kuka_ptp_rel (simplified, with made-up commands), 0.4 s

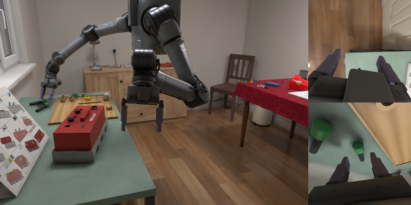R joints 79 47 -124 55 -22 38 57, 607 -408 70, 26 48 -84, -88 48 0, 53. L joints -25 18 41 134 46 -107 9, 221 595 228, 16 41 -90, 98 -19 9, 94. Torso joints 577. Base. Camera 380 1214 511, -29 -91 -31, -95 30 1

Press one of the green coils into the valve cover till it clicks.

R: PTP_REL {A1 -3.75, A2 -2.57, A3 1.02, A4 -4.70, A5 1.80, A6 1.20, A7 0.00}
L: PTP_REL {A1 -0.02, A2 0.00, A3 -0.04, A4 0.02, A5 -0.01, A6 0.00, A7 0.05}
